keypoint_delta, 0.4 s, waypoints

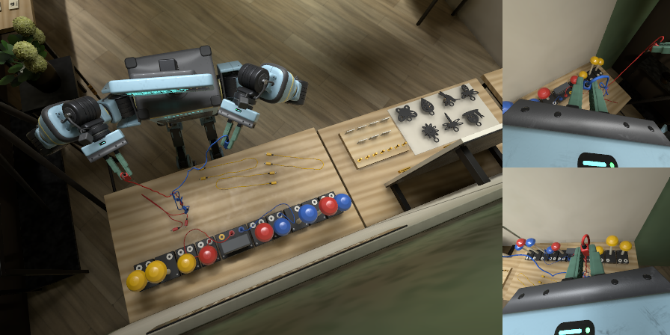R -341 798 271, 47 54 -70, -83 0 -56, 13. L -38 771 365, -36 54 -76, -90 1 43, 13. Base. Camera 2208, 4 94 35, 100 -5 0

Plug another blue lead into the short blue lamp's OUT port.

R501500500488500493510500507 L500500500511500494488501505 B500500500
